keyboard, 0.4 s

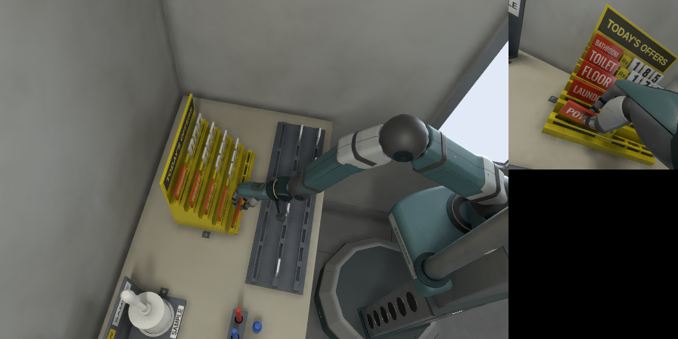R -14 1184 493, -34 93 -13, -88 -26 40, 0, tips 16 40 124, 17 56 124, 7 45 63. Base. Camera 1245, 2 88 47, 100 -3 0

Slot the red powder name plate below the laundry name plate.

> a4 f4 s4 q1 j2
